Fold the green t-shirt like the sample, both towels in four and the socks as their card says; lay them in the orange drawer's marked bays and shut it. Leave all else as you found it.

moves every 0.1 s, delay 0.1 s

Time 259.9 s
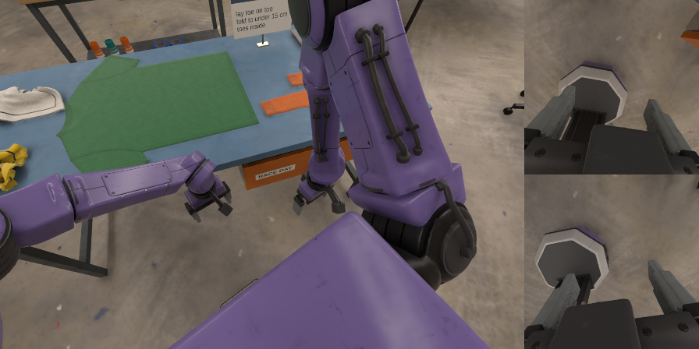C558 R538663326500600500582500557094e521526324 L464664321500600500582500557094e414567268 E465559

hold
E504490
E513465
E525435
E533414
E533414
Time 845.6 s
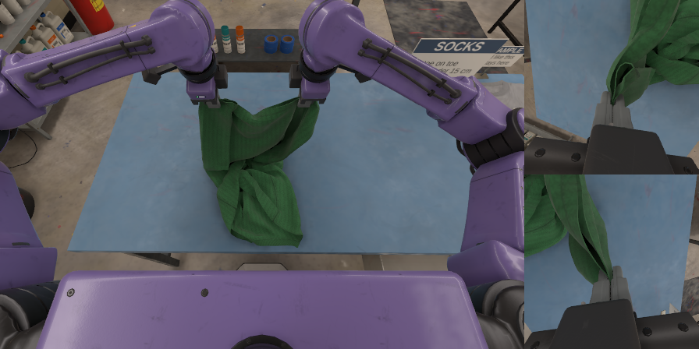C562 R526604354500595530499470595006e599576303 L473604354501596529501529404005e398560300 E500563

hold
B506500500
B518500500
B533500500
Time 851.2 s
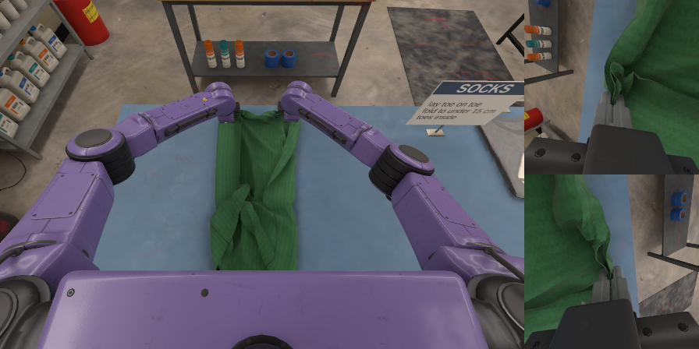C562 R526668403500585552499448585006e570602306 L472668402500585552501552415005e426593309 E500563

R502505502497501500510 L501505503497500500510
R502504505496501500508 L501504505496500500509
R501500506497500500513 L501500506497500500513
R501497507498500500500 L500497507498500500500
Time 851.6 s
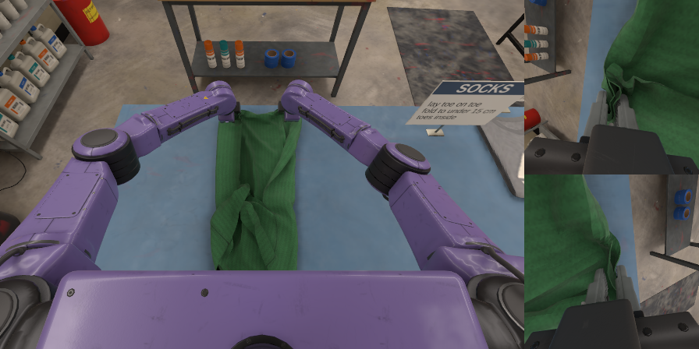C562 R526669404500587550499450587013e568602306 L472669403500587550501550413014e429594310 E500563

R500496506 L500496507
R501497508500500500500 L500497509500500500500
R501498511502500500500 L499498511502500500500
R501499513503500500500 L498499512503500500500
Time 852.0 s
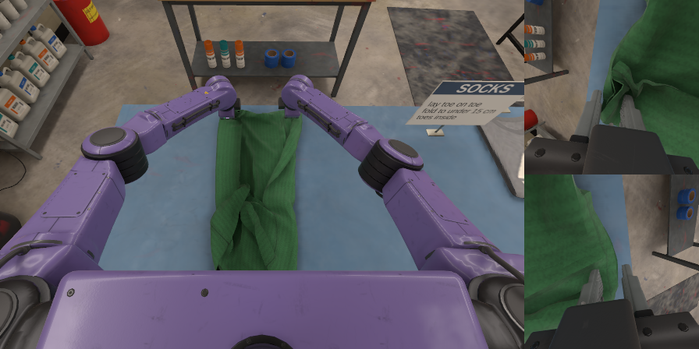C562 R527668407500588548499452588028e564600307 L472668406500588548501548412028e433593310 E500563

R501499513503500500500 L498499512504500500500
R501499512503500500500 L498500512
R500497511503500500503 L499498511503500500500
R500490504 L498491504e495499500
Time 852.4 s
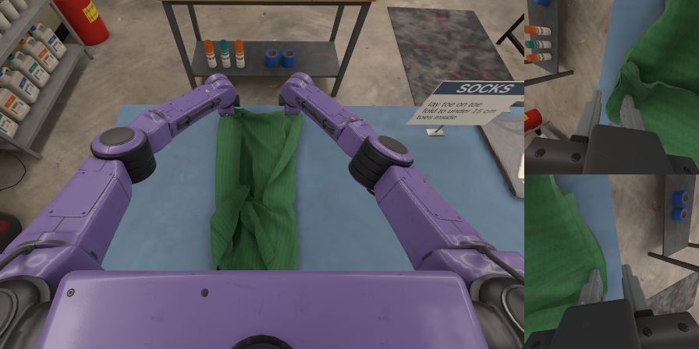C562 R527668411500586551499449586028e558597308 L471668410500586551501551414028e437594310 E500563

R499482496501500500504 L498482496e476494501
R499476488 L495475489500500500503e464490501
R499473484500500500505 L495472485500500500505e463488499
R500472479498500500500e535502497 L487472481499500500500
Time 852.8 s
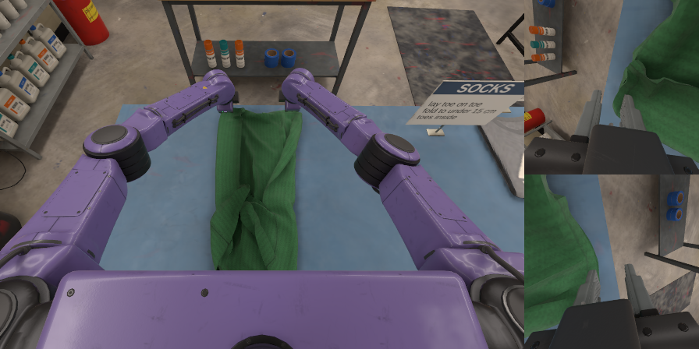C563 R527663411500585553499447585035e563597308 L471663410501585552501552415031e432592310 E500563

R501472475496500500505e533501495 L478472478498500500503
R502472471494500500500e531500495 L471472475497500500500
R503471469494500500505e530497495 L469472473496500500504
R503471468494500500500e527496495 L469471473496500500500
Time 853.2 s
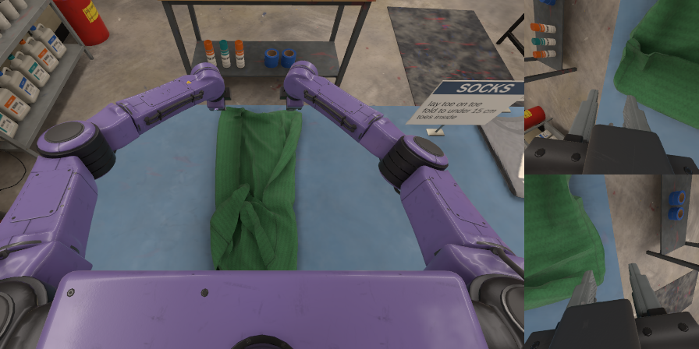C562 R527653403500587550499450587045e575597307 L464653403500586551501551414036e416587308 E500563

R503473470494500500500 L470473474
R502481479 L479481482
L489492491498500500500
hold
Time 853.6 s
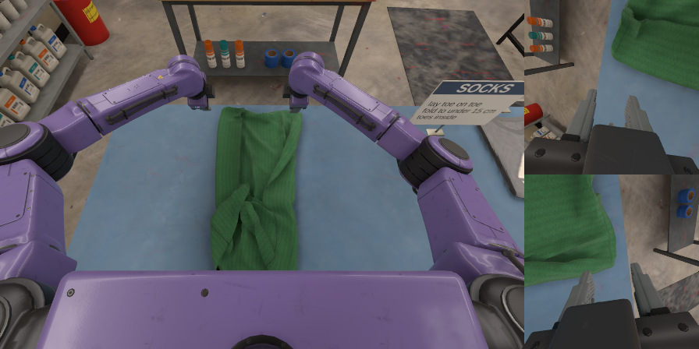C562 R528644393500589545499455589050e584596306 L454644395500587549501549413040e402582303 E500563

hold
L501500500
B499500500
R500499499 B492500500
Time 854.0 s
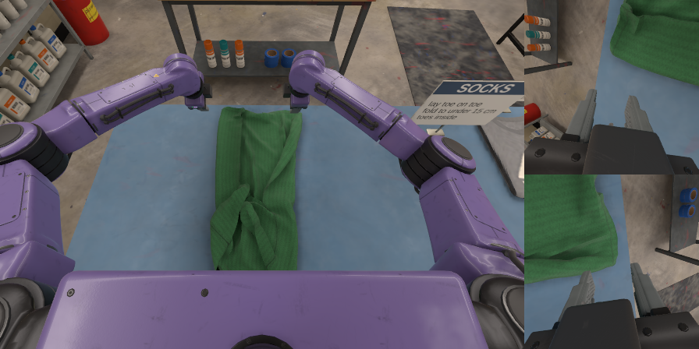C563 R528643392500590544499456590050e584595305 L453644394500588548501548412040e402582302 E500563

B479500500
B464500500
B452500500
B443500500
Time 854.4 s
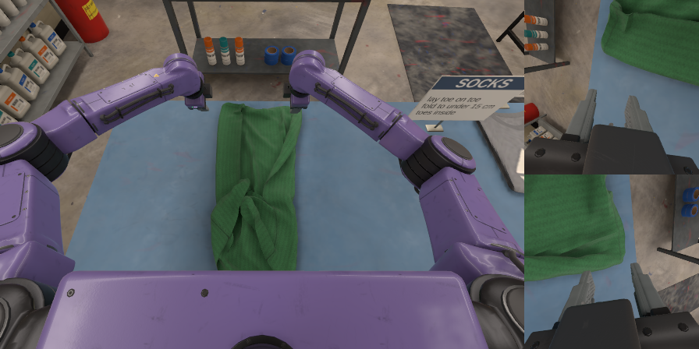C563 R528644391500590543499457590050e584595303 L454645393500588547501547412040e402581300 E500563

B439500500
B439500500
B444500500
B453500500
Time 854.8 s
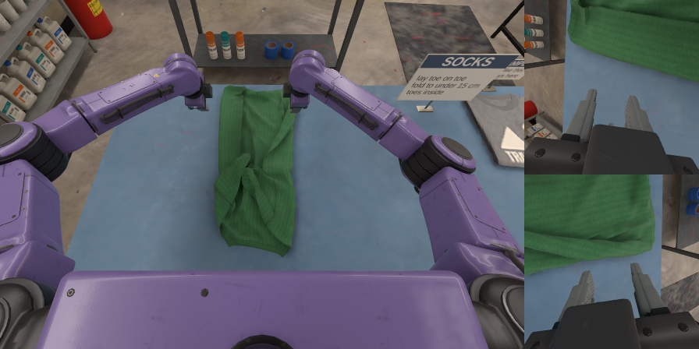C562 R528643392500590544499456590050e584595306 L454643394500588548501548412040e402582304 E500563

B465500500
B480500500
hold
hold
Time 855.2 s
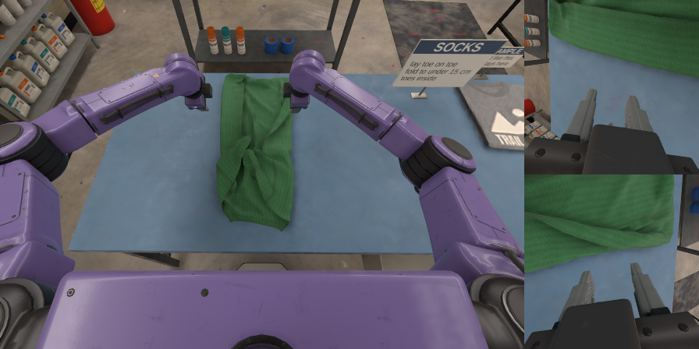C562 R528642393500590544499456590050e584596307 L454643394500588548501548412040e402582305 E500563

hold
hold
hold
hold
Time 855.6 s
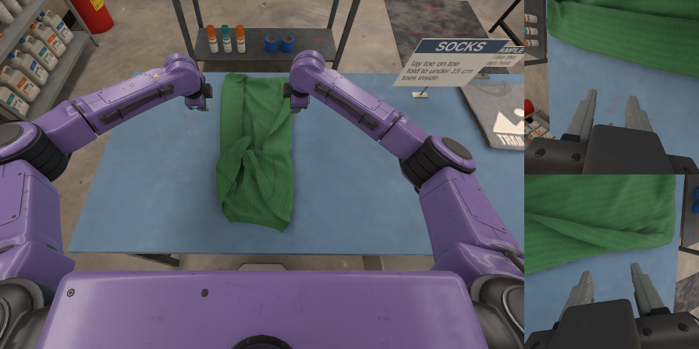C563 R528644392500590544499456590050e584595304 L454644393500588547501547412040e402582302 E500563

hold
hold
R503499492498507502500 L506501496498493498500
R505496482497515504500 L512499489497485495503
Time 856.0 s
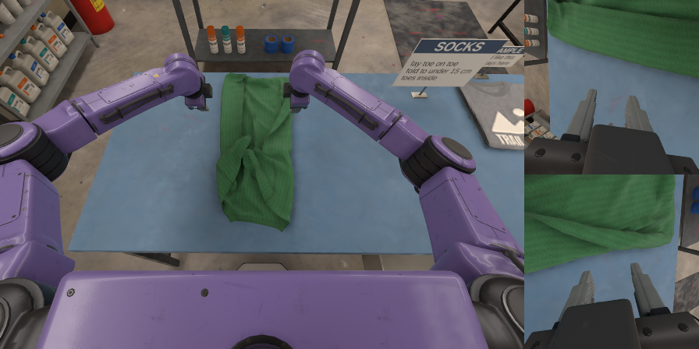C562 R528643392500590544499456590050e584595305 L454644394500588547501547412040e402582303 E500563

R507494474496521506500 L517498484496480493500
R507494472495522506500e511502495 L518498484496478493500
R507495473495522506500e511502495 L517499485495478493500
R507495474494522506500e510502495 L517500486495478493500
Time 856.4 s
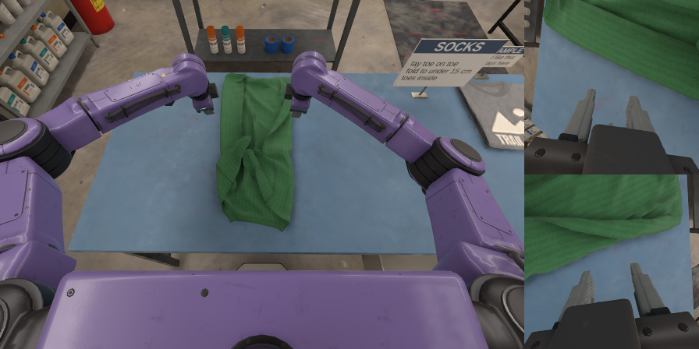C562 R530642385503592540520460590050e588595304 L458643390497590544522543413043e404581305 E500563

R507495474494523506500 L517500485495478493500
R507494473494523506500 L518500485495478493503e511501505
R507495472495522506500 L518499484495478493500
R507495472495522506500 L518499484495479493500
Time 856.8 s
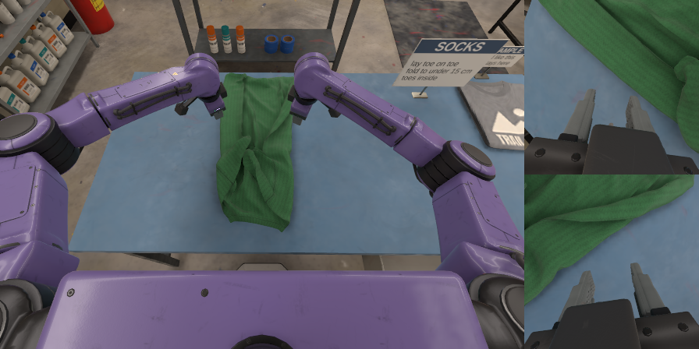C562 R532640376506594533546468583050e592595302 L464643384494593537548535420046e408580306 E500563

R507495473495522506500e513498494 L518499485495479493500
R506494473494523506500 L518499485495479493500
R506494473494523507500 L518499485495478492500
R506494473494522506500 L518499484495478492503
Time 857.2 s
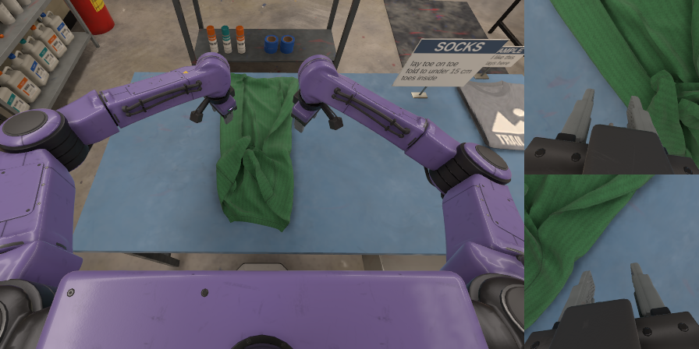C562 R534638366506596526569477569050e597594300 L470643379493595530570526434046e411579308 E500563

R506494473495522506500e514494493 L518499484495478493500e508500503
R506494473495522506500e514495493 L518499484495478493500
R506495472494523506500e515494492 L519500485495478493500
R506495473494522507500e515493492 L519499485495478493500
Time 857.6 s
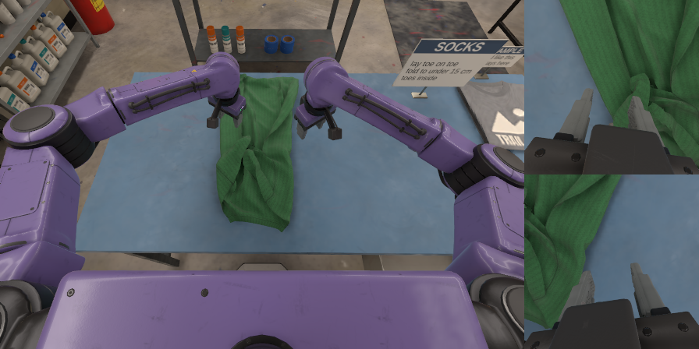C562 R537636357505598519586486549050e602592298 L477643373495597523588515454049e414579309 E500563

R505494473494522507500e516491491 L519499485495479493500
R505495474495521506500e514493491 L518499485496480493500
R503496481496515504500 L512499490497486495500
hold
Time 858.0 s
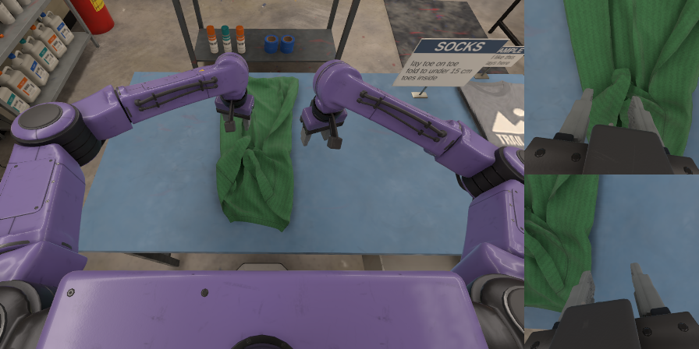C562 R538634347501599512597496525050e607589295 L483642368498599516597505478049e417578310 E500563

L501500499
hold
hold
L503510502499499502500
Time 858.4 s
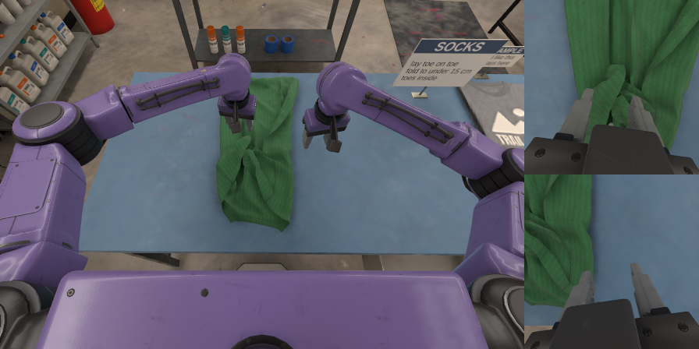C562 R539634345500600510598498518050e609589294 L485642367499599515599503484049e417578310 E500563

L506520504498499504497
L508529506497498506500
L509530507498498506500
L509530507498498506500e530514503
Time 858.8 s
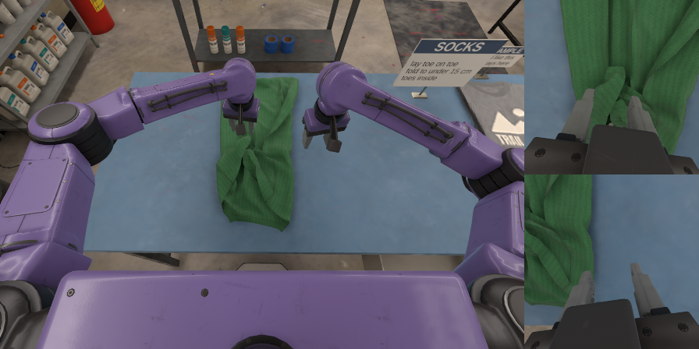C562 R539634345500600510598498519050e609589294 L486648368495599512599506485046e423580312 E500563

L508528506498498506500e531515502
L505526504e523515500
L502522502
L500520500
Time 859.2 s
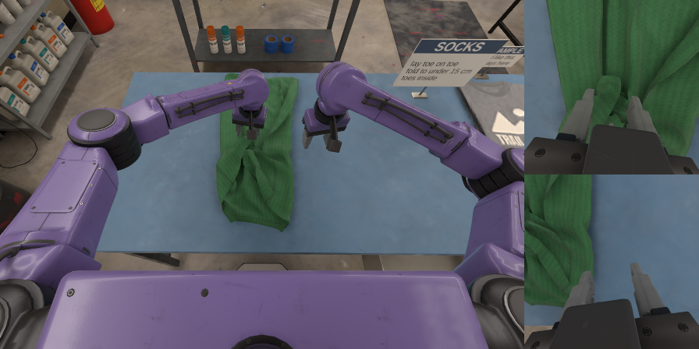C562 R539634345500600510598498519050e608589294 L489658370488599509598513488046e433585313 E500563

L499519500501500500497
L499519500
L500518500
L500512500
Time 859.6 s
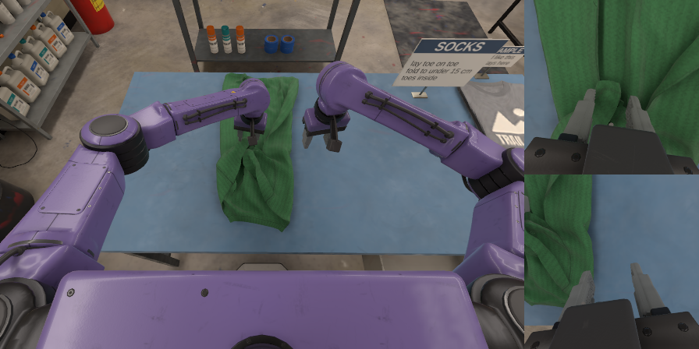C562 R539633345500600510598498519050e609589294 L489665370488599510598513488043e435588312 E500563

hold
hold
hold
hold
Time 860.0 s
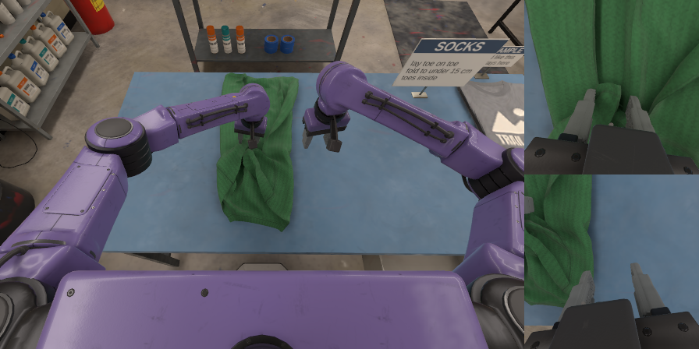C562 R539634345500600510598498519050e608589294 L489668370488599510598513488043e436589312 E500563

hold
hold
L499500500500500500494
L497500500500500500490
L496499500
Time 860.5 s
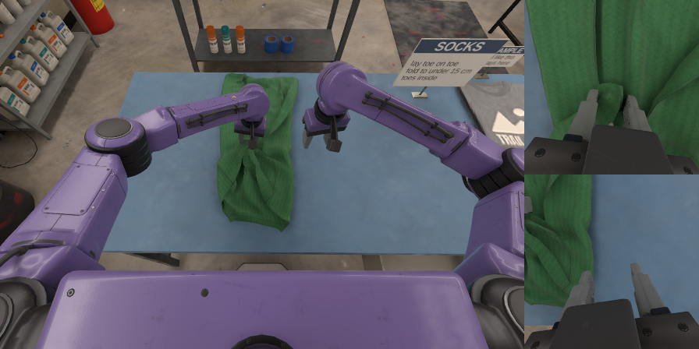C562 R539634345500600510598498519050e608589294 L489668370488599510598513488033e436589312 E500563

L496499500500500500492
L496499501
L496499501500500500494
L496499501
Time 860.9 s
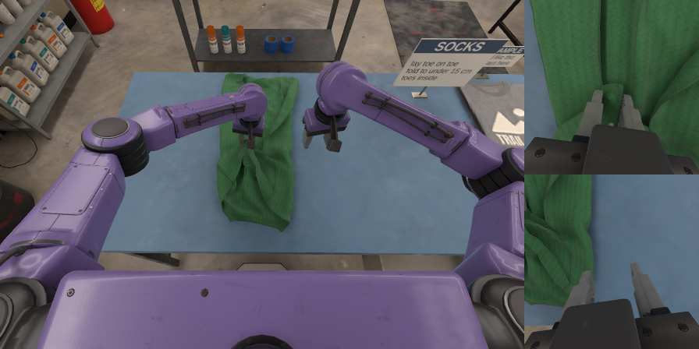C562 R539633345500600510598498519050e609589294 L488668371488599510598513488019e435589312 E500563

L496499500500500500494
L495499500
L495499500500500500496
L496499500e496503499
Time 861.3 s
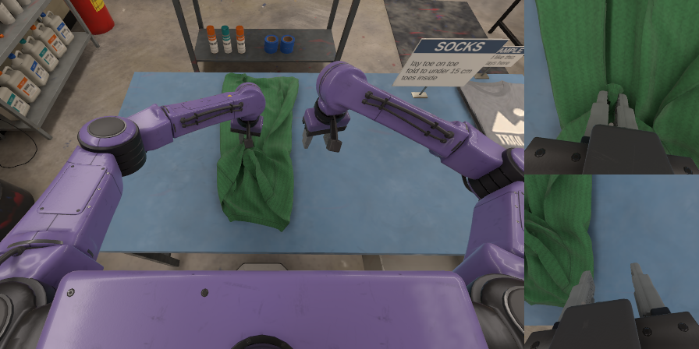C562 R539633345500600510598498519050e608589294 L486668371488599510598513488009e433588312 E500563

L496499500500500500495
L497500500
L497500501
hold
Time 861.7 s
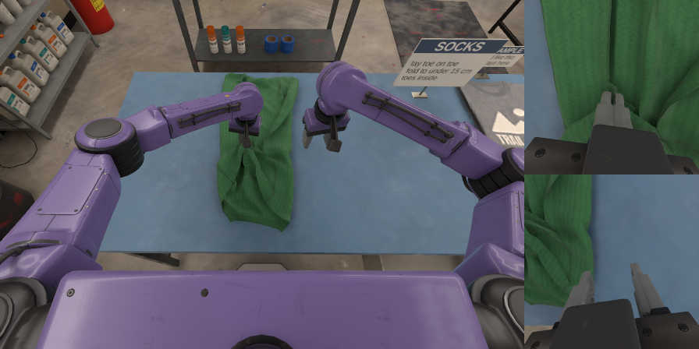C562 R539633345500600510598498519050e608589294 L485668371488599510598513488004e432589311 E500563

hold
L499500500500500500490
hold
hold
hold
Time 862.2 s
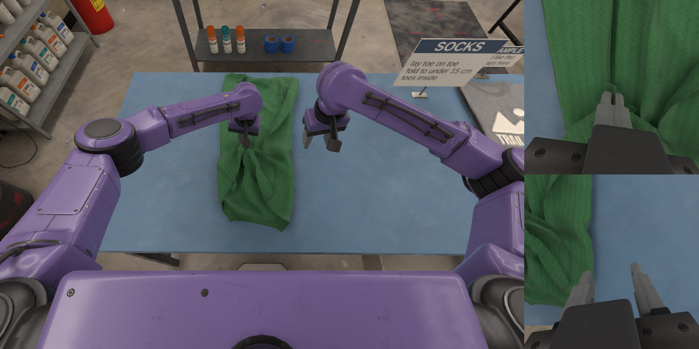C562 R539634345500600510598498519050e608589294 L484668371488599510598513488004e432589311 E500563

hold
L494488495500499499500
L488477491500498497500
L483468488500498496500
L481466486500498496500e465484496
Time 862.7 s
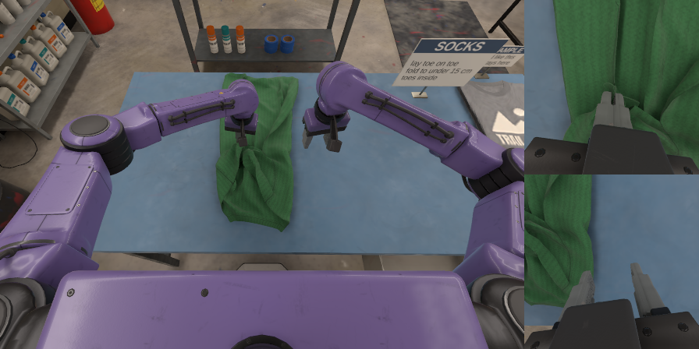C562 R539634345500600510598498519050e608589294 L482663369490599510599511489004e427587311 E500563

L481466486499497496500e464485492
R499500500 L481467486499497496500e466486491
R491502502 L476473484499495497500e464485488
R481503503 L470479481498494497500e464488486
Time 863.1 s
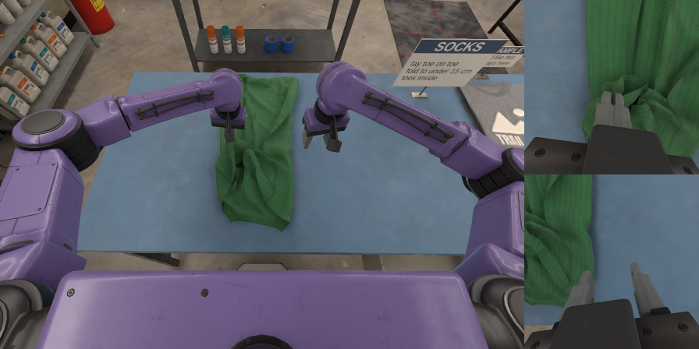C562 R539634345500600510598498519050e608589294 L475651365494599510599506492004e415581309 E500563

R473504504 L464484478498493497500e460489481
R471505505 L462485478497493497500e462492479
R471505505 L462486477497493497500
R472506505 L463485477497493498500
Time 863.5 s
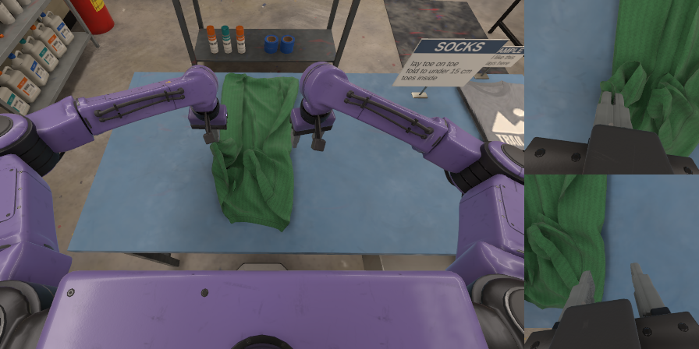C562 R530635347500600510598498519050e603590298 L463646357497600508600503500004e401577303 E500563

R472505505e476503513 L464485477498492498500
R471505504e476506511 L464487478498492498500
R469506505e474506511 L464494479498494498500
R467507505e472504511 L465502480498495499500
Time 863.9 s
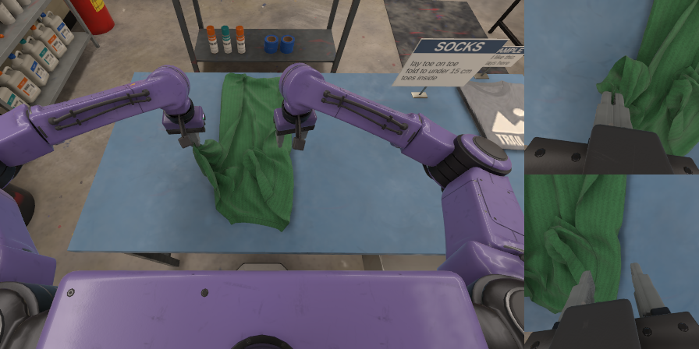C562 R520637348500600510598498519050e594591303 L450641350499600506600500509003e389574294 E500563

R467508507e470504510 L467509480499496500500
R467508507e469505509 L468511481499496500500
R467509506e468505508 L469511481500496500500
R466509506e468504507 L469510481500496500500
